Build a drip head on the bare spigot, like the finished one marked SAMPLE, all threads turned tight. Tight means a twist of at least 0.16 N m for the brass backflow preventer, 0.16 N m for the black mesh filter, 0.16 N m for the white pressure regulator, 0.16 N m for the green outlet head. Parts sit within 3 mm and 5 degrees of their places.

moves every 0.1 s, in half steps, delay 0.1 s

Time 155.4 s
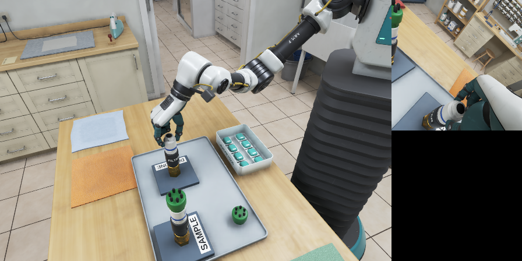C540 R481621386500600500409500459017t515524624i516570625m507544565r490541557l478541552e557605447

R502496503503546501500
R502494503503540501500
R502494503500532500500t506524493r499501499
R502494503500522500500
R502494503500516500500
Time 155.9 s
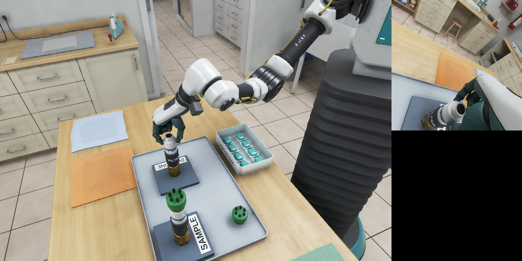C540 R481621386500600500400500503018t512524624i517570625m507545563r490543556l478542551e561605435

R504494502500514500500
R504494502500514500500t509524493
R504494502501514502500
R503496501500496500500
hold
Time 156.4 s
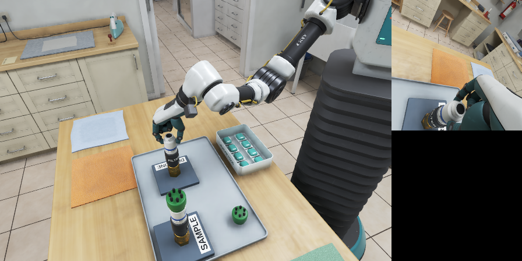C540 R481621386500600500401500513018t512524624i517569625m507545563r489543556l478542551e562604433

hold
hold
Rt508525493i501477493
R504496499500506500500
R503496501500512500500
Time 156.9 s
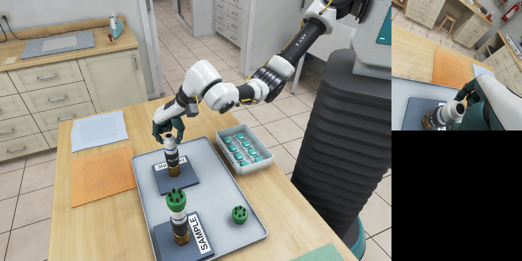C540 R481621386500600500400500509018t514524624i516569625m507545563r489543556l478542551e561604434

R504496502500520500500t510525492
R504494502500522500500
R504494499500522500500
R503496501501516502500
R503496501501512502500
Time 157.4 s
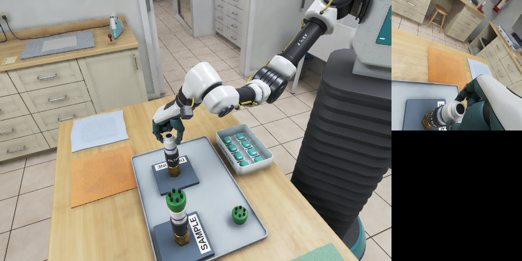C540 R481621386500600500402501522018t513524624i515569625m507545563r489543556l478542551e562603430

R504494502500508500500
R503494501500508500500
R503496501500510500500
R503496501500510500500
R504496502498510501500
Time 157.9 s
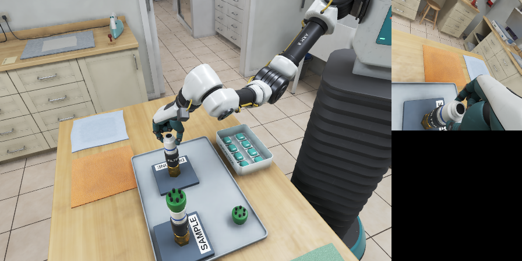C540 R481621386500600500404500529018t514524624i515569625m507545563r489543556l478542551e562602428

R504496502500508500500
R503496501500510500500
R503494501500510500500
R503494501500510500500
R503496501500508500500
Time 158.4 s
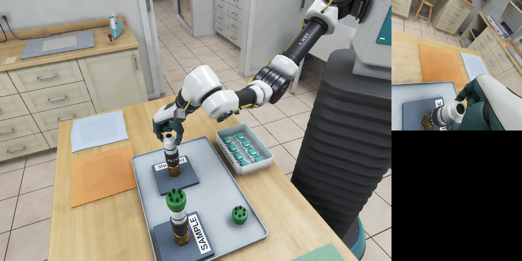C540 R481621386500600500406500535018t513524624i515569625m507545563r489543556l478542551e562601427

R503496501500498500500t511525492i503478493
hold
hold
hold
hold
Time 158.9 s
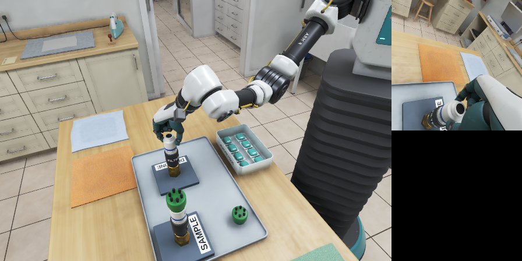C540 R481621386500600500406500534018t514524624i515569625m507545563r489543556l478542551e562601427

R503496501500500500500t506514497i501488497
R503496501500498500500t501501500i500499500
R503496501500498500500t500498500i500502500
R503494501500496500500t500496500i500504500
R503486501500490500500t501491500i500509500m500499502r500499502l500499501
R504474499503482501500t502485500i500515500m500499506l501498503
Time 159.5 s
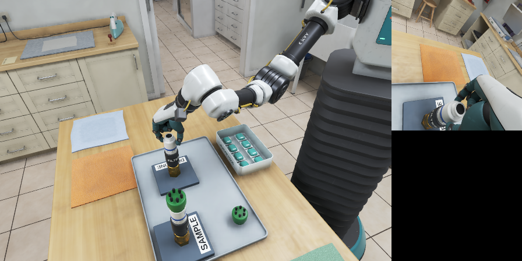C540 R481621386500600500405500531023t513520624i515573625m507545563r489543556l478542551e562601427

R506458498506458501500t501489500i500511500m500498507r500498506l501498505
R509450496509436499500t501494500m500499507r500499504
R515456490510420501500m499500506
R526468481510414501500r500500502l500500502
R533482474509412503500t500501500
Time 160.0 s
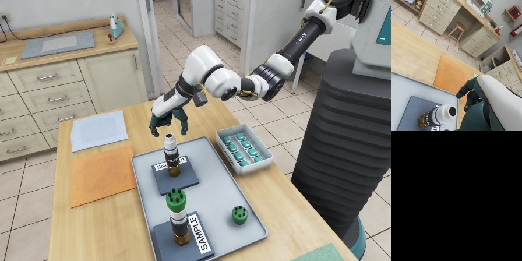C540 R483612385499600506401500485041t515508624i515585625m506543573r490541562l479539556e560602432

R538492470510412505500r500500502l500500502
R539498472509412506500r500500502
R538500475507412507500r500500502l501500502
R537502476505412508500r500500502
R535504477505414508500
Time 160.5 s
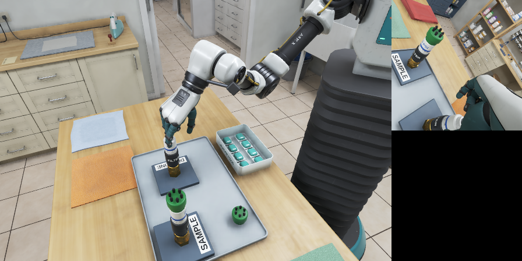C540 R491611378487599510438500422040t515509624i515585625m506543574r490541565l478539559e558605441

R537506476505412511500
R537506476502412511500r500499501
R537508476500412512500
R538510478499412510500
R540510476497412509500
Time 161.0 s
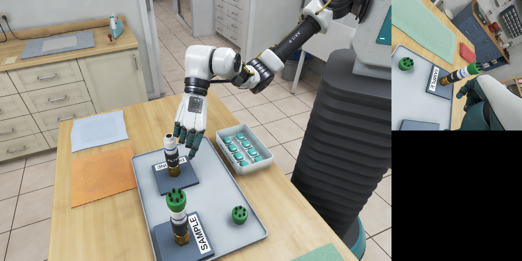C540 R499614371474597498508500400040t515509624i515585625m506543574r490540566l479539559e555603447

R542512473497412509500
R549518465494418509500
R560526456495428508500
R573538443496454505500
R582550432
